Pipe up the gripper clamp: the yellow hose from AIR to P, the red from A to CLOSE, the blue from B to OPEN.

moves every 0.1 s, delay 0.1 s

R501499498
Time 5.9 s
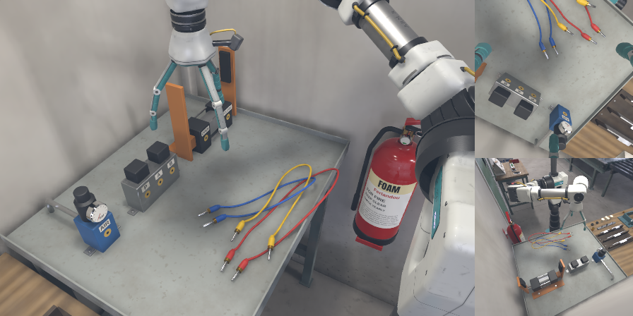C540 R477608406500600500457500410175t500404700i583548700m417548700e552550451

B498505497
B494518491
B490533483
B487543477
B487545477
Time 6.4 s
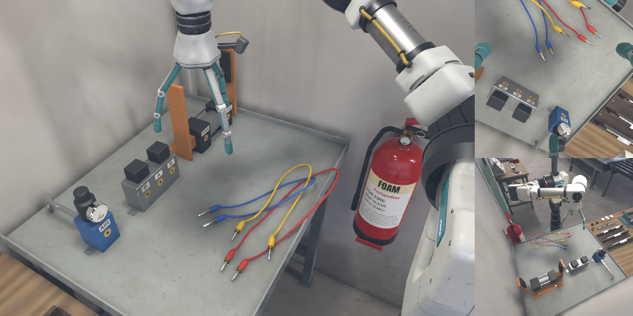C540 R480608400500600499453499412175t500404700i583548700m417548700e555549439

B489537481
B493521488
hold
hold
hold
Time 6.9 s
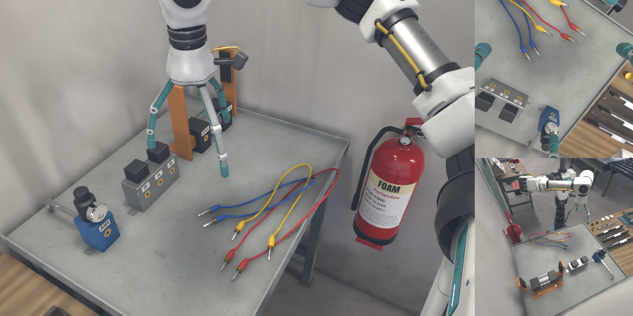C540 R480607390500600500450500413175t500404700i583548700m417548700e560550430

hold
hold
hold
R498499494 B500500500
hold
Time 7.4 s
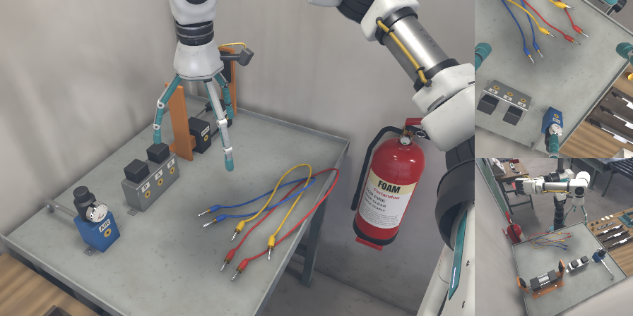C540 R481608392500600500450500413175t500404700i583548700m417548700e559550430

R501500500e503499503
Re503496503
Re502492503
Re502490503
Re502488503
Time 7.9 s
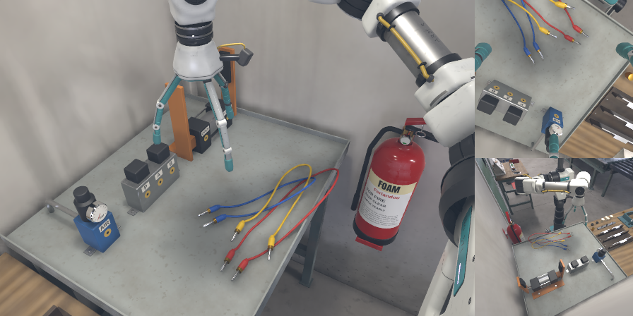C540 R481608393500600500450500413175t500404700i583548700m417548700e560547431

Re502487503
Re503486504
Re502485504
Re502485504
Re502486504
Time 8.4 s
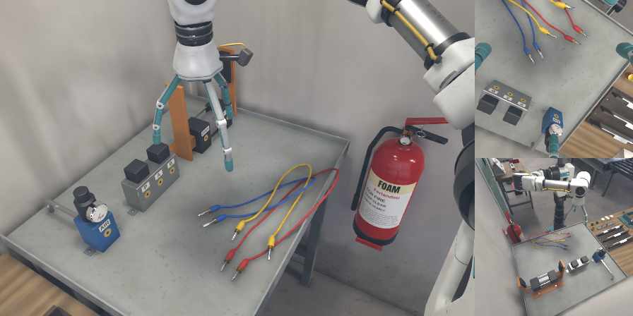C540 R481608393500600500450500413175t500404700i583548700m417548700e560541432

Re502487503
R501498498e502489503
Re501491503
hold
R500498498
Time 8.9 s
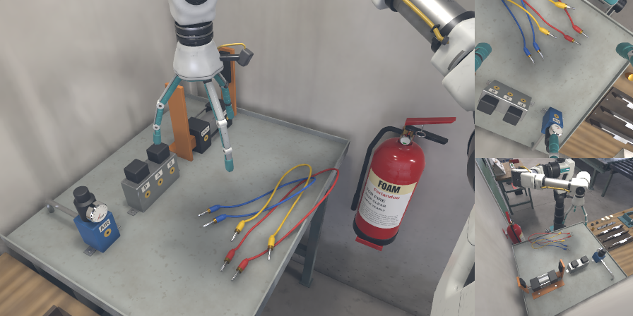C540 R481608393500600500450500413175t500404700i583548700m417548700e560537432

hold
hold
Rt500502500i498499500m502499500
Rt500507500i493496501m507496501
Rt500525505i477487506m523487506
Rt500530506i474485506m526485506
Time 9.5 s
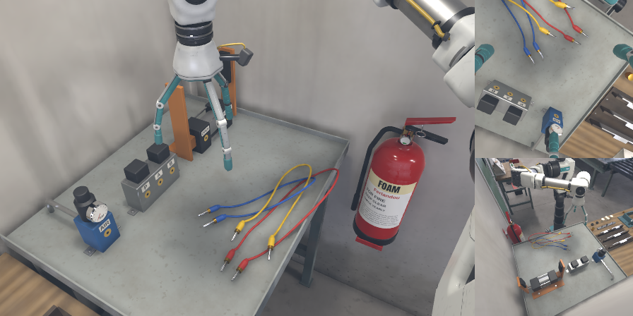C540 R481608393500600500450500413157t500415701i574542702m426542702e560536433

Rt500530504i474485504m526485504
Rt500524501i474485502m526485502
Rt500518499i474485500m526485500
Rt500515498i474485498m526485498
Rt500512497i475485496m525485496
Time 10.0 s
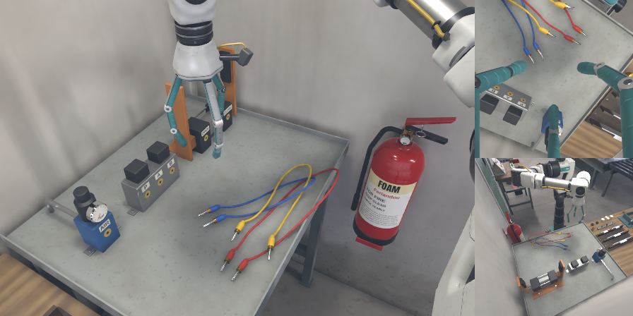C540 R481608393500600500450500413061t500456704i529517706m471517706e560536433

Rt500510496i477487494m523487494
Rt500509496i484491495m516491495
Rt500505498
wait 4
R501499498
R501498497
hold
hold
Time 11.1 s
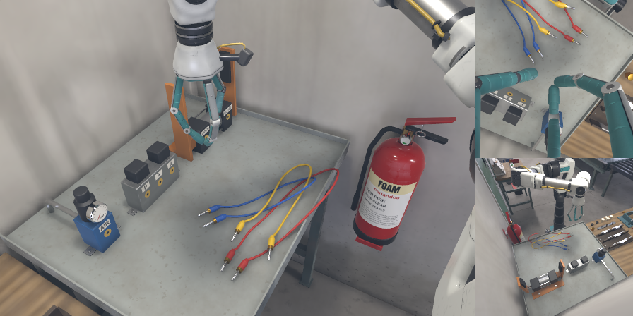C540 R481607392500600500450500413017t500469700i506503700m494503700e560536433

hold
R499501500496499501500
R497505501490497503500
R494511505482495506500
R492517508475493510500
R490521510470491514500
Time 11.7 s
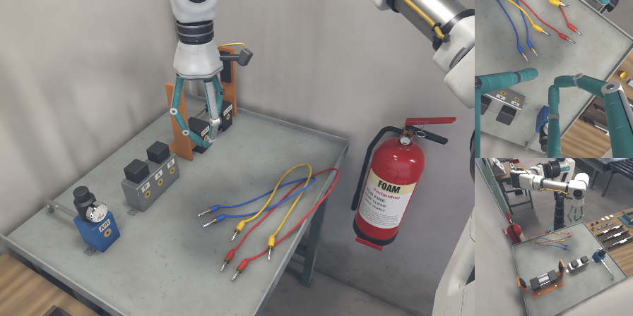C540 R480609392498600491452491412017t500469700i506503700m494503700e562540435

R489525510468491518500
R489526510469492522500e544555518
R489528511471494524500
R490528511474496526500
R490530511476498528500
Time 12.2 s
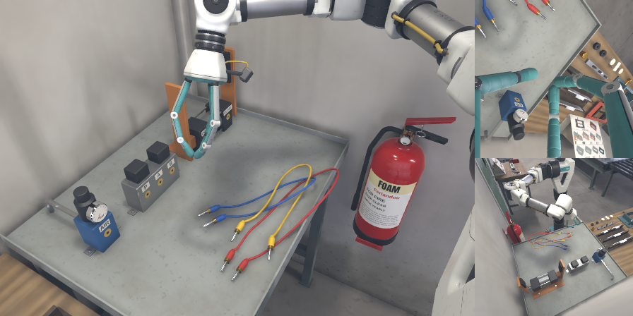C540 R474619394478582447473443423017t500469700i506503700m494503700e580564443

R490530511479501529500
R491531511482504529500
R491531510485507529500
R491532509488510528500
R491533509491513527500
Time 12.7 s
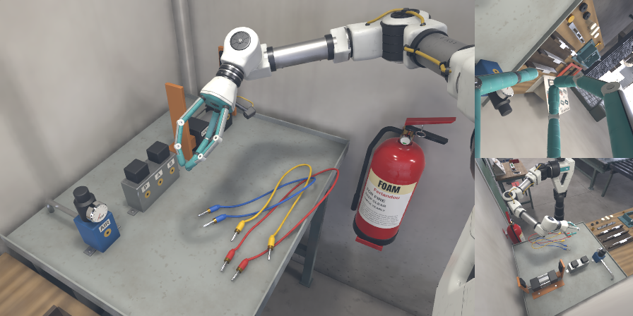C540 R468629397450551429499418442017t500469700i506503700m494503700e594584443

R492533509493516525500
R492534508496520522500
R491534506497522519500
R491533505499525515500
R490533505499527511500
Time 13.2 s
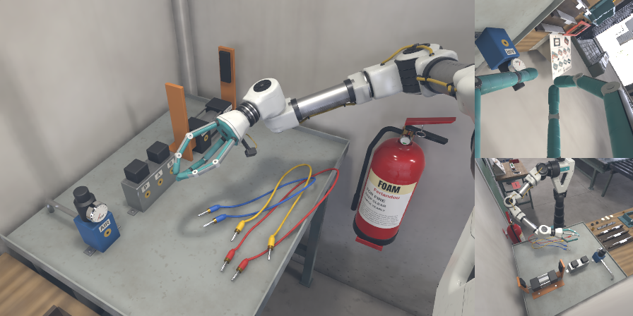C540 R462641401423525441512416448017t500469700i506503700m494503700e606602437

R491531504499530506500
R492529503498532502500
R495525503496533498500
R497521505493534495500
R500517507490534492500
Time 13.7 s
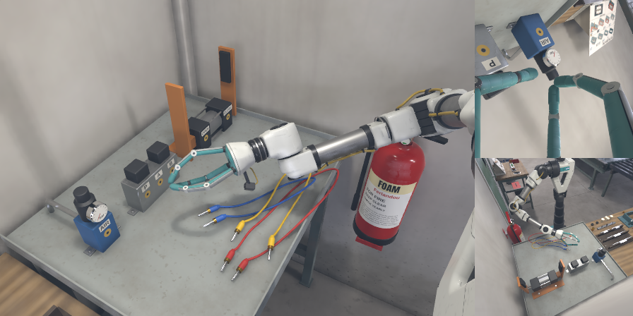C540 R457652405405519475496415448017t500469700i506503700m494503700e616626421

R502513508488534491500
R505510507485533490500
R507507507483532489500
R509504507480531488500
R511503507479529487500
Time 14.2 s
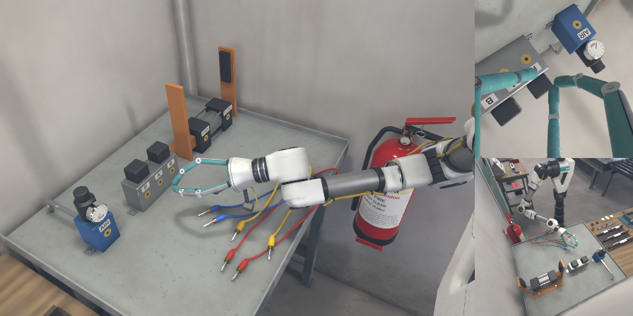C540 R459659411406532513466410473017t500469700i506503700m494503700e616644401

R513504507477527485500
R516505507476524484500
R519506507475520482500
R521506507474516480500
R523505507474510479500
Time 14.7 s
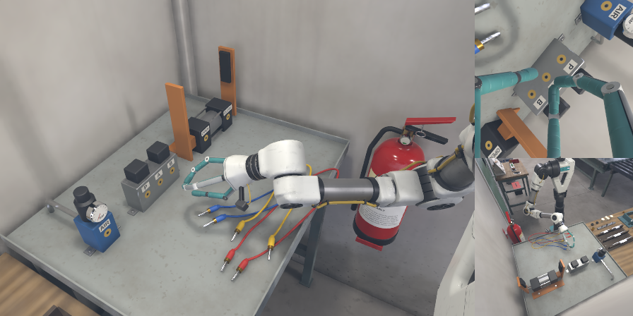C540 R465663416423557528445418517017t500469700i506503700m494503700e607648397

R524505506475505478500
R526504506476500479500
R528503505476497481500
R530503504476494483500
R531503504476492486500
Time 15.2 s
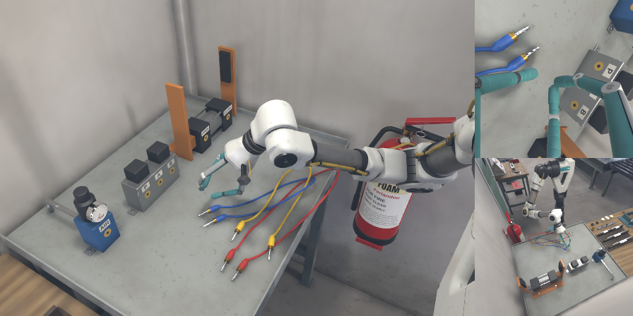C540 R475668418442581510429444542017t500469700i506503700m494503700e602643406

R532503502474490488500
R533502502473490491500
R535502501472490494500
R536503500471490496500
R536504499472491499500
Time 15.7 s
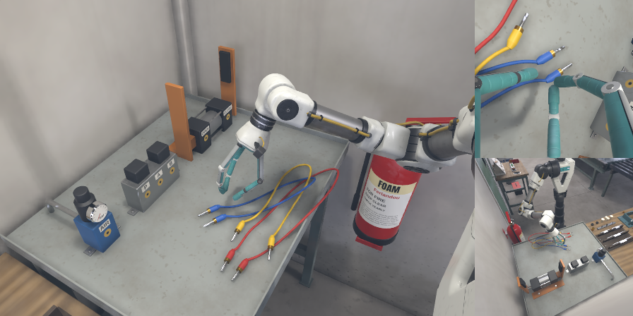C540 R491670417457586471416474547017t500469700i506503700m494503700e607634415

R533505499474492501500
R527505498479494502500
R520504498485496502500
R512502498491498501500
hold
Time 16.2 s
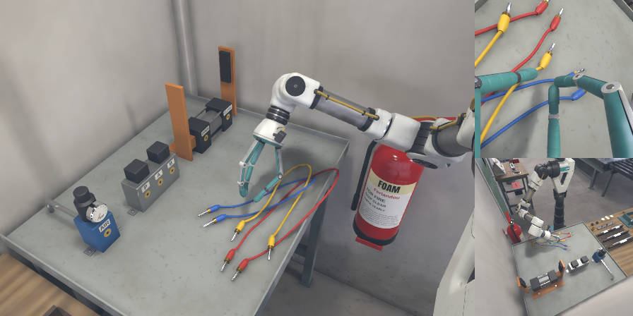C540 R502672415460572443412487545017t500469700i506503700m494503700e612633415

hold
hold
hold
R497503493
R493507488501500500500
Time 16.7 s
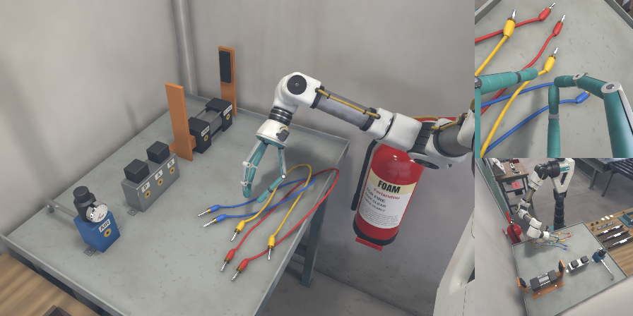C540 R503672415461571441412489545017t500469700i506503700m494503700e612633415

R489512480502500499500
R486515476503501499500
R484517474503501499500
R484518474503501499500
R486520477
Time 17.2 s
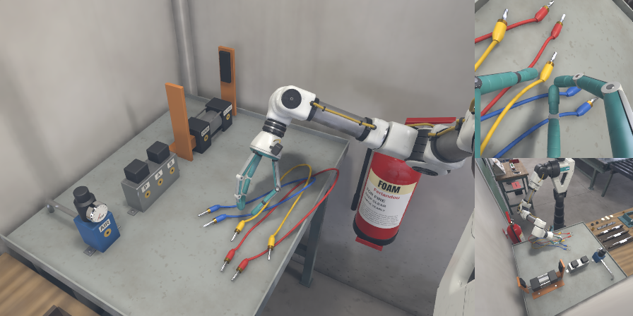C540 R498678407461573443412488545017t500469700i506503700m494503700e610637411

R489521482502501499500
R494519489
R497515493
R499509497
hold
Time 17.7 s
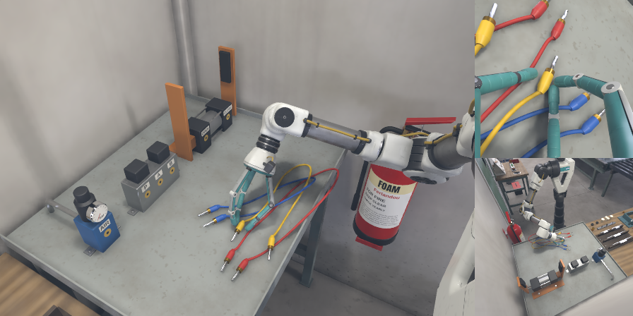C540 R495686403462574445412488546017t500469700i506503700m494503700e608640408

hold
hold
hold
Rt500504500i497498500m503498500
R500501498t500506500i496498500m504498500
Ri495498500m505497500
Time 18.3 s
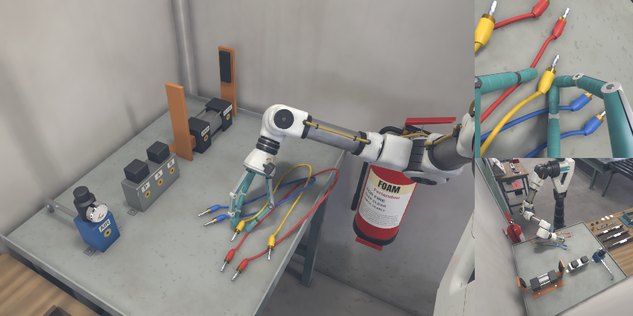C540 R495686403462574445412488546014t500471700i506503700m495503700e608640408

R500501498t500506500i494497500m506497500
Rt500506500i493497499m506497499
Rt500502500i494498498m505498498
Rt500514495i480489490m520489490
Rt500525491i467482481m533482481
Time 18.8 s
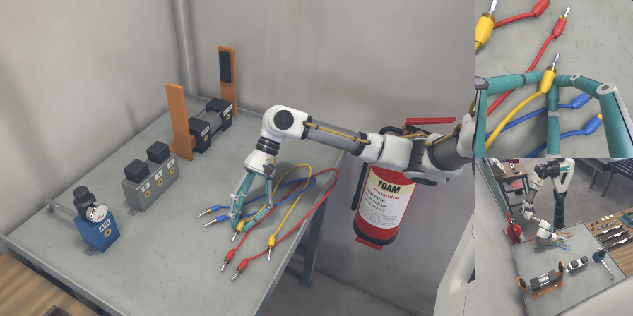C540 R495686403461574445412488546010t500476700i505502701m496502701e608640408

Rt500532488i458477474m541477474
Rt500531488
hold
Ri459477474
hold
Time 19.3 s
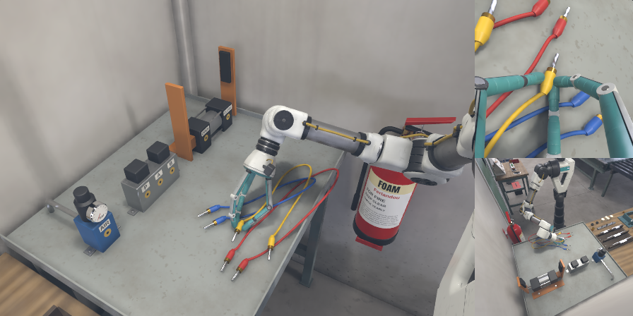C540 R495687402461574445412488546006t500480698i504502701m497502701e608640408

Rt500529489
hold
hold
hold
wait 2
R500496499
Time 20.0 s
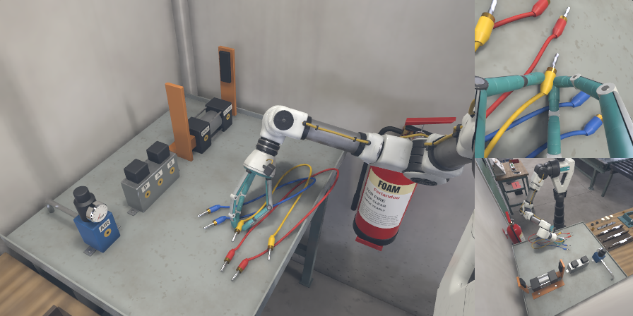C540 R495687402461574445412488546006t500480698i504502701m497502701e608640408

R500491499
R499483499500501500500
R499475498500504500500
R499467498500512500500
R499462497499520501500
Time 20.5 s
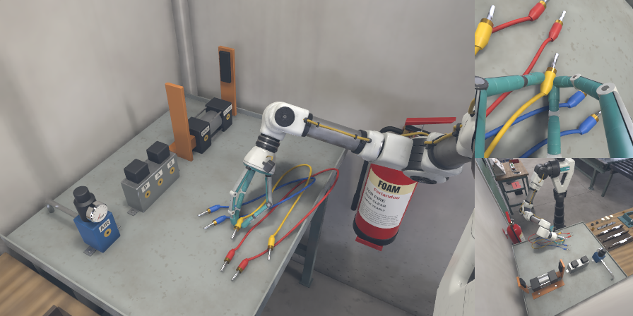C540 R494682402460574446413488548006t500480698i504502701m497502701e609639409

R495460497498528501500e522508483
R489461496498533502500
R479467496498535502500
R471475496498536503500
R464484496499537503500
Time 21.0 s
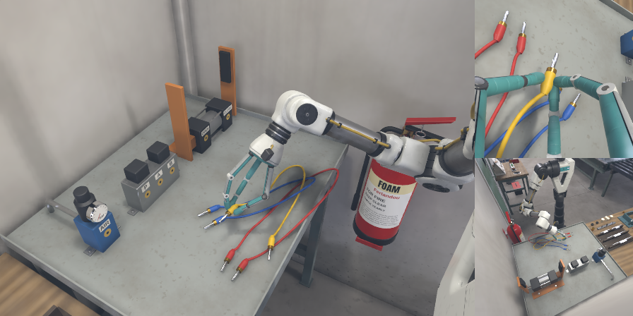C540 R489668403441573464438489578006t500480698i504502701m497502701e614645401

R461492496499537503500
R459498497499537503500
R459502499500537503500
R459507502500538503500
R460511504501538503500
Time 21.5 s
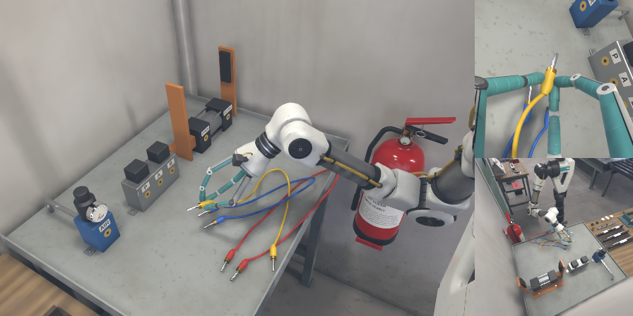C540 R472666405429570496484489598006t500480698i504502701m497502701e601656381

R462516506501538503500
R464520508501537503500
R466521509502536502500
R468520509502534502500
R470516509502528502500
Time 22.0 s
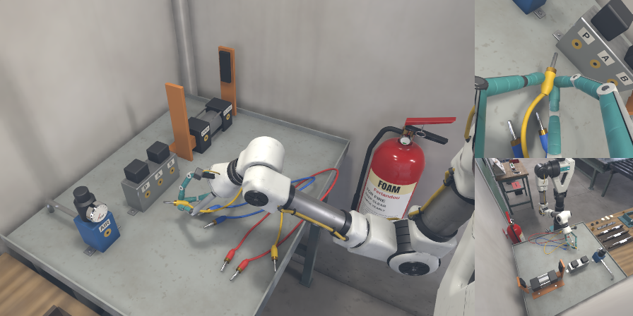C540 R458673411433568532534490593006t500480698i504502701m497502701e581661356

R474512508502521501500
R480507507502513501500
R487504505
R493501503
R497500501
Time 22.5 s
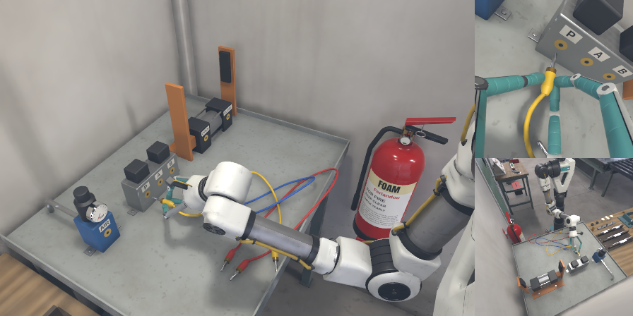C540 R450677415442566547555489583006t500480698i504502701m497503701e571659349

hold
hold
hold
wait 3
R497499499500503499500
R495498499500506499500
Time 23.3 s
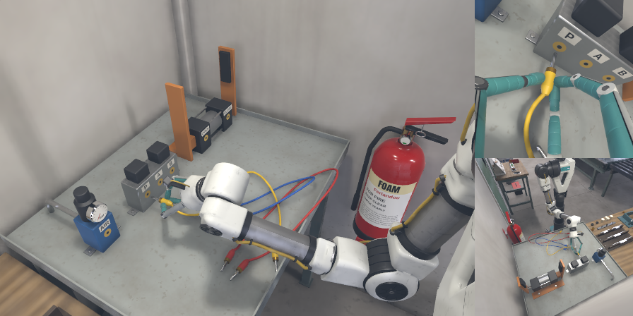C540 R449677416442566548555489583006t500480698i504502701m498503701e570658349

R492498499499508499500
R492497500499508499500e483495498
R492498501
R493499502
R493498503
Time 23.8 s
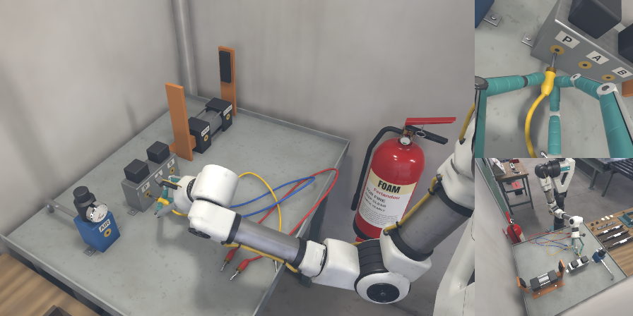C540 R446677417447567552562489578006t500480698i504502701m498503701e564657348

R494498502
hold
R498499500
hold
hold
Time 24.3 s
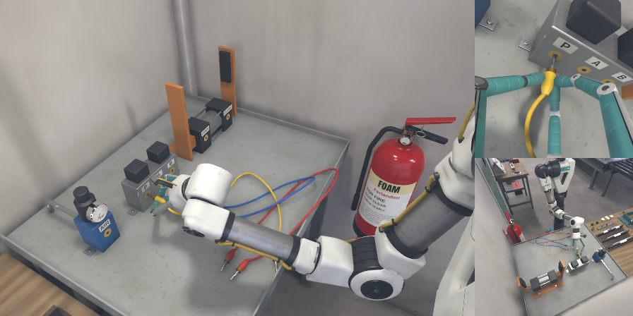C540 R444677418447567552562489577006t500480698i504502701m498503701e562656348

hold
R498498500
R495498502t500539483i448470461m551470462
R493498503t500541481i445469458m553468458
R492499503t500541481i445468457
R492499503m554467457
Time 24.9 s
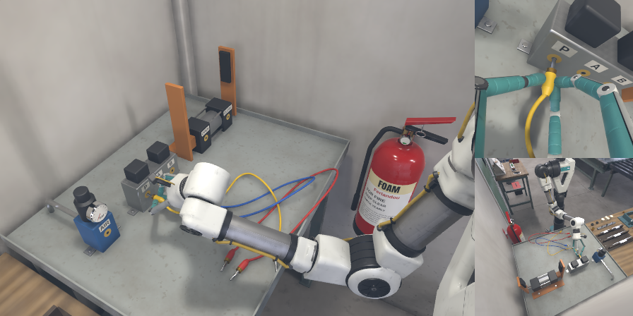C540 R443677419448567552562488577005t500482697i503503701m498504701e561655349

R492499504
R492499504500500501500t500539483
R494499503498500501500
R494499504496500503500
R494499505492500505500
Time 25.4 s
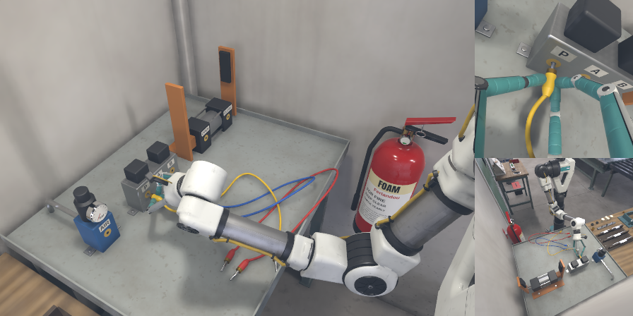C540 R441677419447568552562490577005t500482696i503503701m497504701e559655350

R494499506489500507500
R494500507486500509500
R493500507485501510500
R493500507485501510500e498499509
R491500508487501509500e498498510
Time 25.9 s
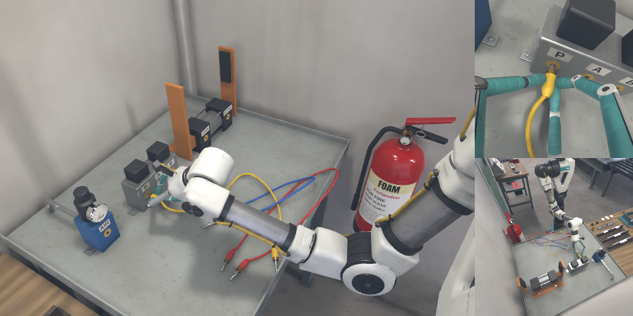C540 R441677420440570539562511577005t500483696i503504701m497504701e559655351

R490500508489500507500e497498510
R491500507493500505500
R491500506
hold
hold
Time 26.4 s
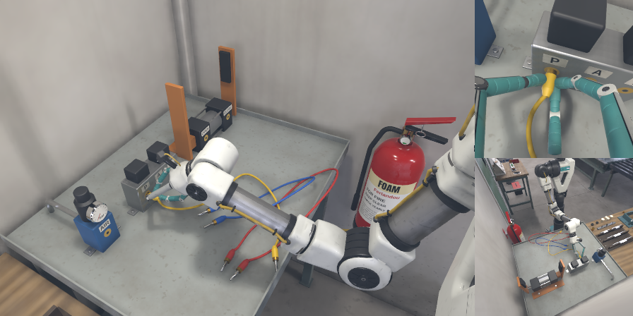C540 R439677421436570531561522576005t500483696i503503701m497504701e558654353

hold
R498500502
R502500500
R503500500
R504500499
Rt500540482
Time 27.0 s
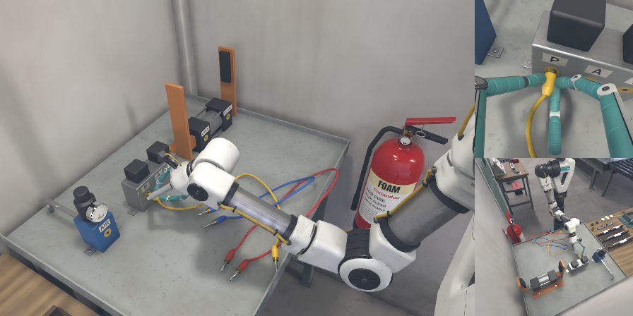C540 R439677421435569532561523576005t500482697i503503701m497503701e559655352

hold
hold
Rt500510496i471483483m528482483
Rt500486500i502501499m497500499
Rt500484500
Rt500483500
